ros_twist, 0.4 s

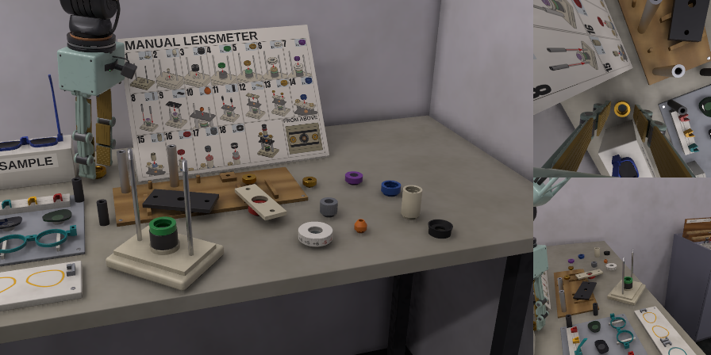R 730 684 38, -6 9 -99, -84 -54 0, 57. Base. Camera 194 -435 547, 61 67 -42, 74 -67 -1

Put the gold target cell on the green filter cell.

twist: {linear: {x: 0.000, y: 0.001, z: -0.003}, angular: {x: 0.00, y: 0.00, z: 0.00}}
gripper: {position: 0.057}
cmd_vel: {linear: {x: 0.000, y: 0.000}, angular: {z: 0.000}}
